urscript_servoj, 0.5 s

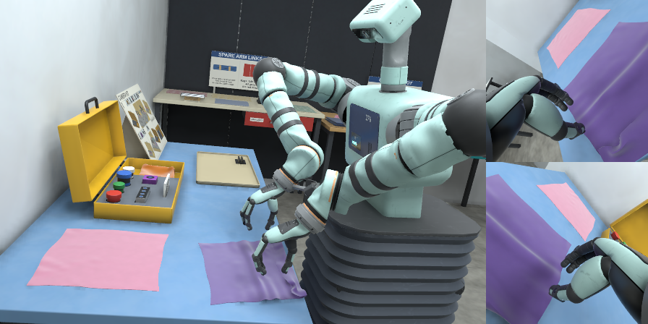R joints 116 8 -107 106 86 -86 159, 380 103 61, 0 0 -100, 100 -1 0, 32, tips 13 17 104, 17 62 105, 3 62 106. L joints 97 94 -125 141 33 -58 116, 382 300 62, 1 1 -100, -100 1 -1, 32, tips 13 -17 105, 18 -62 105, 3 -62 105. Torso joints 225. Base. Camera 585 1015 488, -15 -95 -28, -99 13 11
servoj([2.0328, 0.1378, -1.8737, 1.8428, 1.5000, -1.5050, 2.7715]) # right
rq_move(153) # right
set_thumb([0.013, 0.017, 0.104]) # right
set_index([0.017, 0.062, 0.105]) # right
set_middle([0.003, 0.062, 0.106]) # right
servoj([1.6896, 1.6343, -2.1755, 2.4683, 0.5836, -1.0127, 2.0313]) # left
rq_move(154) # left
set_thumb([0.013, -0.017, 0.105]) # left
set_index([0.018, -0.062, 0.105]) # left
set_middle([0.003, -0.062, 0.105]) # left
set_torso([0.225])
set_base([0.000, 0.000, 0.0000])

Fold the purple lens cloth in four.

servoj([2.0009, 0.1306, -1.8874, 1.8198, 1.4562, -1.4857, 2.7409]) # right
rq_move(152) # right
set_thumb([0.012, 0.016, 0.104]) # right
servoj([1.6424, 1.5927, -2.1625, 2.4515, 0.5512, -1.0459, 2.1071]) # left
rq_move(152) # left
set_middle([0.003, -0.061, 0.105]) # left
set_base([0.000, 0.000, -0.0001])
